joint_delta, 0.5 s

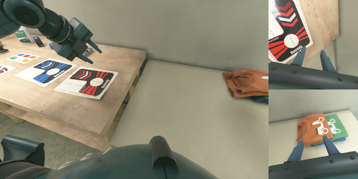R joints 100 93 -86 113 -111 62 28, 487 -485 161, 74 -14 -66, -11 -99 9, 58. L joints 104 72 -78 128 85 -79 -69, 445 250 192, 60 -17 -78, 61 -54 58, 44. Torso joints 270. Base. Head 12 45. Camera 109 17 381, 69 15 -71, 21 -98 0

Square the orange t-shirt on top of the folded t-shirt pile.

R531572489520509518479500 L501499501499501498500500 T499 B500500541
